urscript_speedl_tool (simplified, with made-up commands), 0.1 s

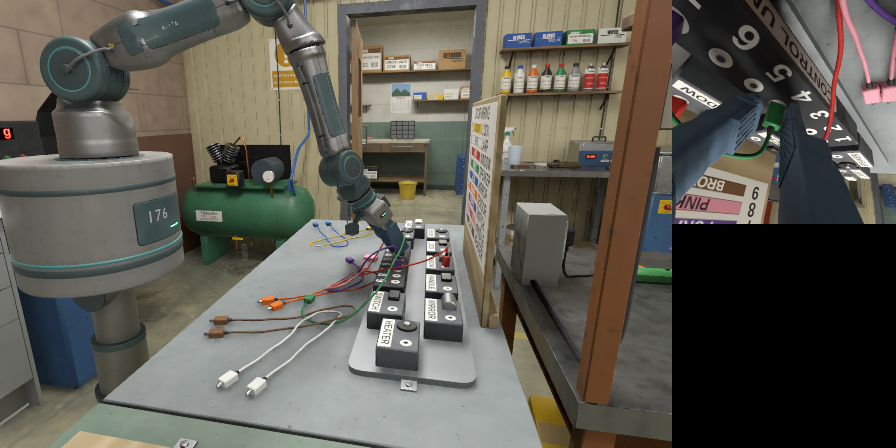R 141 308 953, 53 81 26, -43 -1 90, 22. Base. Camera 1237, 0 25 97, 100 2 0

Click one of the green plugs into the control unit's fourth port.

speedl(in_tool([-0.005, 0.009, -0.129, -0.05, -0.05, 0.28]), a=5)
rq_move(194)
set_base([0.000, 0.000, 0.00])
